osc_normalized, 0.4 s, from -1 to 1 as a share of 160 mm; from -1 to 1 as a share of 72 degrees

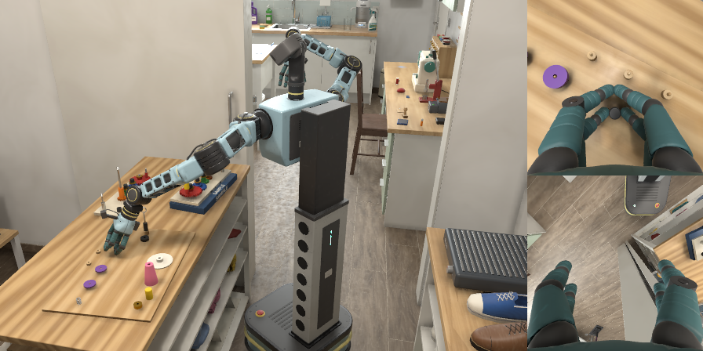R 392 -329 397, 0 0 -100, 0 100 0, 112, tips 19 -66 131, 19 66 131, -19 66 131, -19 -66 131. L 202 758 34, 21 49 -85, 92 -39 0, 0, tips 19 5 132, 19 -9 132, -19 -16 131, -19 16 131. Base. Camera -1185 1294 979, 67 -61 -43, -67 -74 -1

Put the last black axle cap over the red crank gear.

[0.000, 0.000, 0.000, 0.000, 0.000, 0.000, -1.00, 0.000, 0.000, 0.000, 0.000, 0.000, 0.000, 0.000, 0.000, 0.000, 0.000, 0.000, 0.000, 0.003, -0.002, 0.123, 0.000, 0.000, 0.000, 1.00, 0.000, -0.017, -0.005, 0.000, 0.029, -0.011, 0.000, 0.032, -0.007, 0.000, -0.026, -0.007, 0.000, 0.000, 0.000]
